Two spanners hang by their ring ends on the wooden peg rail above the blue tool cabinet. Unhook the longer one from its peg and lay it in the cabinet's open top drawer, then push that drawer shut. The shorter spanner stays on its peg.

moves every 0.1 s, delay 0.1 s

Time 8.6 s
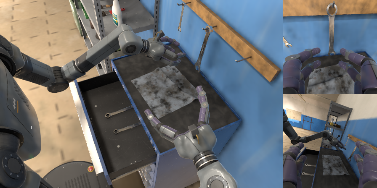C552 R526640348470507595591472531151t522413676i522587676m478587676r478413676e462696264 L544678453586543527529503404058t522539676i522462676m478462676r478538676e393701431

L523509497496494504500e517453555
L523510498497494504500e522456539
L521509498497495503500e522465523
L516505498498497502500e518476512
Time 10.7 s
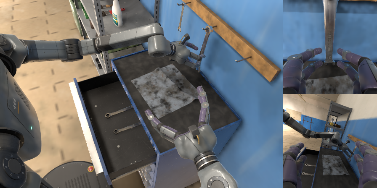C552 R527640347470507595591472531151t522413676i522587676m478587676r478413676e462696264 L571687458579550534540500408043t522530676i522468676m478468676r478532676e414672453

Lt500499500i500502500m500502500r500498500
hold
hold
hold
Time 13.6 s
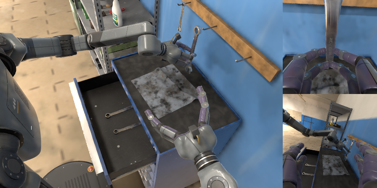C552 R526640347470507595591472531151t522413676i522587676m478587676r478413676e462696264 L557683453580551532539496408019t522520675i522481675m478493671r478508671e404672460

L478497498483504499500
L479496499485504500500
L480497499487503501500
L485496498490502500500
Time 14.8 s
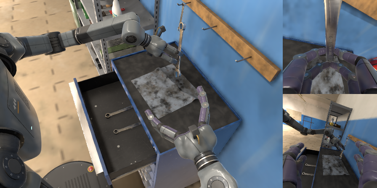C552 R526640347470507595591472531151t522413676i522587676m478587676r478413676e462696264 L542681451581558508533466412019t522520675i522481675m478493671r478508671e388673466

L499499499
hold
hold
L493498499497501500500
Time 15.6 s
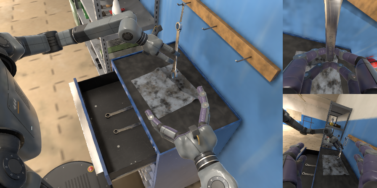C552 R527640347470507595591472531151t522413676i522587676m478587676r478413676e462696264 L537681450580560501533458415019t522519675i522481675m478493671r478508671e384672467

L462498498483502507500
L460498498483502508500
L459498498483502509500e473495503
L459499498484501510500
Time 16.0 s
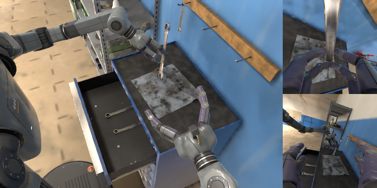C552 R526640347470507595591472531151t522413676i522587676m478587676r478413676e462696264 L520681449573566484536442427019t522519675i522481675m478493671r478508671e371669470

L458501497485501512500
L457502498486501513500
L457503498486500514500
L457504497487500515500
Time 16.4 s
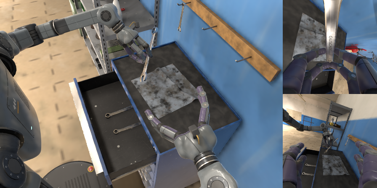C552 R526640347470507595591472531151t522413676i522587676m478587676r478413676e462696264 L501681448562572467546434441019t522519675i522481675m478493671r478508671e359665472

L457505497489500516500
L457507498491499517500e483486502
L458510498492499518500
L459513497493498519500
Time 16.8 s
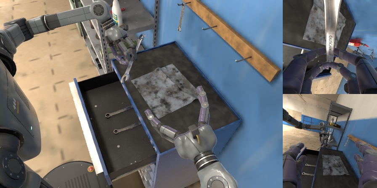C552 R526640347470507595591472531151t522413676i522587676m478587676r478413676e462696264 L482684446545578456562437453019t522519675i522481675m478493671r478508671e349658473

L460515497495497519500
L461518497497497519500
L463522497498497519500
L465526497500496519500
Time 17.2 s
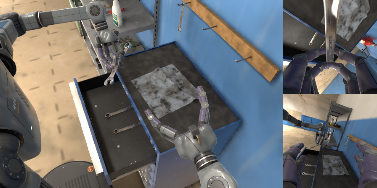C552 R526640347470507595591472531151t522413676i522587676m478587676r478413676e462696264 L464691445525583451579453461019t522519675i522481675m478493671r478508671e343651474

L468529496503496519500
L471534496505495518500
L475539496506494517500
L479544496507494515500e506507500
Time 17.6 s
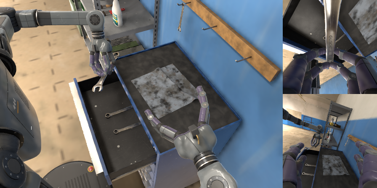C552 R526640347470507595591472531151t522413676i522587676m478587676r478413676e462696264 L449704443504589455592478466019t522519675i522481675m478493671r478508671e340645475

L484547497507494513500e506519497
L490550498504495509500e505526494
L495550499500497504500
L497549500497498502500
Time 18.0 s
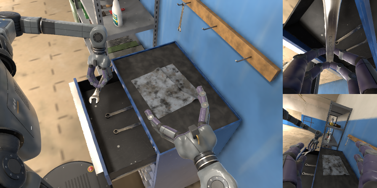C552 R526640347470507595591472531151t522413676i522587676m478587676r478413676e462696264 L442726442490592462596499474019t522519675i522481675m478493671r478508671e343652474

L498548500497499501500
L499548500496499500500
L499548500496498500500
L499542500497498500500
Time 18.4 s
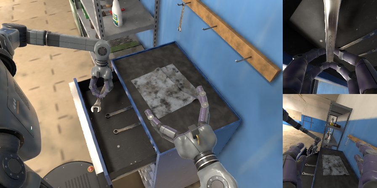C552 R526640347470507595591472531151t522413676i522587676m478587676r478413676e462696264 L441748442489589456597500476019t522519675i522481675m478493671r478508671e345664469

L499534501498499500500
L499524501499499500500
L499516500
L500507499500500500500
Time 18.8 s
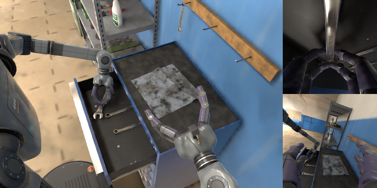C552 R526640347470507595591472531151t522413676i522587676m478587676r478413676e462696264 L440764442489587451597500478019t522519675i522481675m478493671r478508671e348672465

L500501500
hold
hold
L500500500t500488496i500516494m500507497r500493497
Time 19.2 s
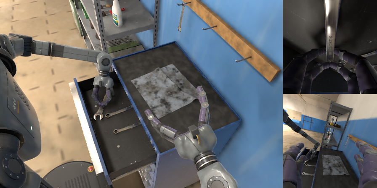C552 R526640347470507595591472531151t522413676i522587676m478587676r478413676e462696264 L440766442489586451597500478019t522519675i522481675m478493671r478508671e348673464

Lt500496499i500506498m500502499r500498499
Lt500501500i500499500m500499500r500501500
Lt500502500i500498500m500498500r500502500
Lt500503500i500497500m500497500r500503500
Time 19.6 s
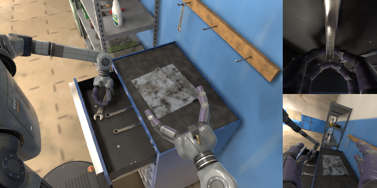C552 R526640347470507595591472531151t522413676i522587676m478587676r478413676e462696264 L440766442489587451597500478022t522520675i522480675m478493671r478509671e348673464

Lt500507500i500493500m500488501r500511501
Lt500507500i500493500m500484503r500515503
Li500494501m500484504r500514504
Lm500489504r500510503
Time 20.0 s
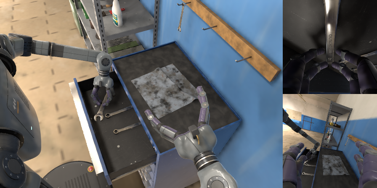C552 R526640347470507595591472531151t522413676i522587676m478587676r478413676e462696264 L440766442489587451597500478034t522527675i522474675m478483672r478518673e348673464

Lm500494502r500506502
Lt500501501i500498501m500497501
L499500500i500497500m500498500
Lr500501500
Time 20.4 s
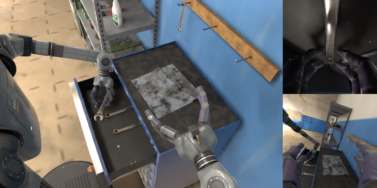C552 R526640347470507595591472531151t522413676i522587676m478587676r478413676e462696264 L440766442489587451597500478038t522529676i522472676m478472676r478528676e348673464

hold
Li500499500
L500499500i500501500
L499491499499499500500e497499499
L497482499498499500500
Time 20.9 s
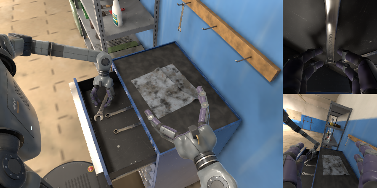C552 R526640347470507595591472531151t522413676i522587676m478587676r478413676e462696264 L440766442489587451598500478041t522530676i522470676m478471676r478529676e348673464

L495471499497498501500
L495461498496497501500
L494454497496497500500
L492450496495497500500
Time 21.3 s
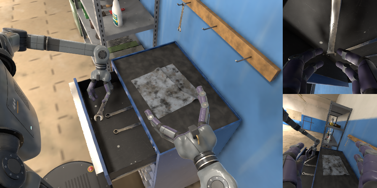C552 R526640347470507595591472531151t522413676i522587676m478587676r478413676e462696264 L438751441491584447598499482040t522530676i522471676m478471676r478529676e344667467

L491450490494497501500e486470509
L490454481493497501500
L490465469493497501500
L489477458493497501500
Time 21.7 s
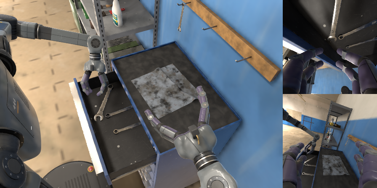C552 R526640347470507595591472531151t522413676i522587676m478587676r478413676e462696264 L434730435493580441599498486040t522530676i522471676m478471676r478529676e337652471

L490488451493497501500e488498495
L491496449494497501500e488508492
L491500449494497500500
L490501449495497500500
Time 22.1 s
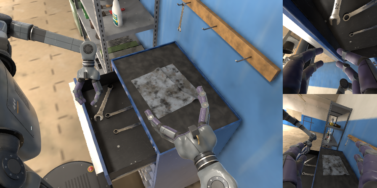C552 R526640347470507595591472531151t522413676i522587676m478587676r478413676e462696264 L430726413495575434600499491040t522530676i522471676m478471676r478529676e332649470

L490501448495497500500
L491501448495497500500
L491501448495497500500
L491501449495497500500
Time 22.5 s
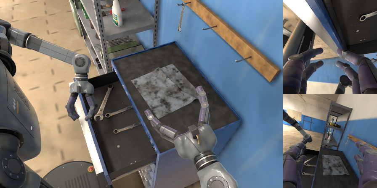C552 R526640347470507595591472531151t522413676i522587676m478587676r478413676e462696264 L426726390498570428600499495040t522530676i522471676m478471676r478529676e329654467

L491500449495497501500
L492500449495497500500
L492501449495497500500e494525482
L491501449495497500500e494526479
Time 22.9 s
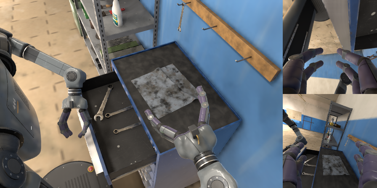C552 R526640347470507595591472531151t522413676i522587676m478587676r478413676e462696264 L422726367500564423600499500040t522530676i522471676m478471676r478529676e327662462

L491502448496497500500
L491505450496497500500
L493517460496497500500
L496529472497498500500
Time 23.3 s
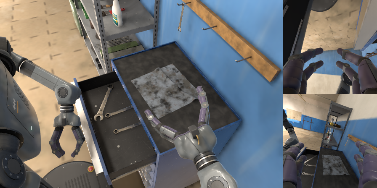C552 R526640347470507595591472531151t522413676i522587676m478587676r478413676e462696264 L418728344504559419600500504040t522530676i522471676m478471676r478529676e325674452

L499536485
L501537496
L501530501
L500521502
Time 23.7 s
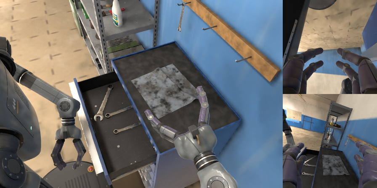C552 R526640347470507595591472531151t522413676i522587676m478587676r478413676e462696264 L418743338504557418600500505040t522530676i522471676m478471676r478529676e325681444

L500511501
L500503500
hold
hold
hold
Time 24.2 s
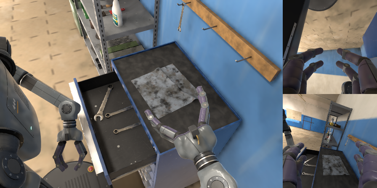C552 R526640347470507595591472531151t522413676i522587676m478587676r478413676e462696264 L418747339505557418600500506040t522530676i522471676m478471676r478529676e325683443

hold
hold
L500500501
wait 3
L508500503e502506496
L517500507500499500500
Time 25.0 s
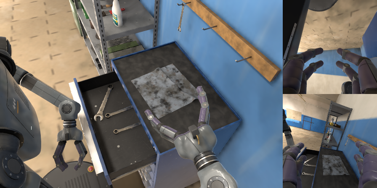C552 R526640347470507595591472531151t522413676i522587676m478587676r478413676e462696264 L418747339505557418600500506040t522530676i522471676m478471676r478529676e325683443

L527500512500495500500
L537500517500490500500
L543500521500486500500t500504500
L544500522500485500500t500505500
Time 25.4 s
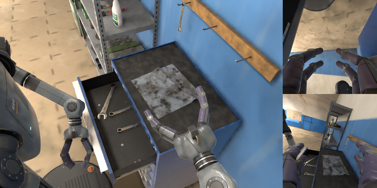C552 R526640347470507595591472531151t522413676i522587676m478587676r478413676e462696264 L428747343511557419599500513037t522526676i522471676m478471676r478529676e328686441

L543499521500484500500e505509491
L543499520500484500500t500505500e505510489
L542500519500484499500t500504500
L543500520501484499500
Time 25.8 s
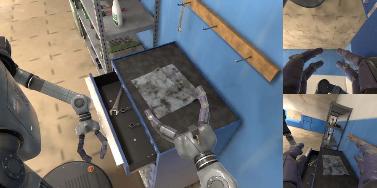C552 R526640347470507595591472531151t522413676i522587676m478587676r478413676e462696264 L447747351528557423594501535039t522529676i522471676m478471676r478529676e330690437

L543500521501485500500
L544499521500485500500
L542499520500485499500
L540499518500486499500e512513487
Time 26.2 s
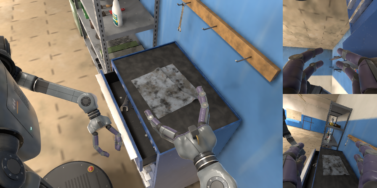C552 R526640347470507595591472531151t522413676i522587676m478587676r478413676e462696264 L466748359545557432583501556040t522530676i522471676m478471676r478529676e335695433

L534499515500490500500
L527499513501494500500
L521500511t500498500r500505501
L517500509500499500500r500507501
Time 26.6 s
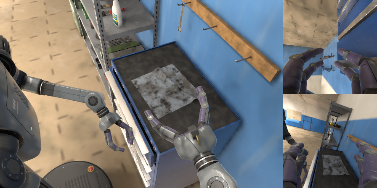C552 R526640347470507595591472531151t522413676i522587676m478587676r478413676e462696264 L480747365555557440573500568043t522532676i522471676m478471676r478524675e341700429

L510500505r500509501
Lt500499500r500508501
Lr500508501
hold
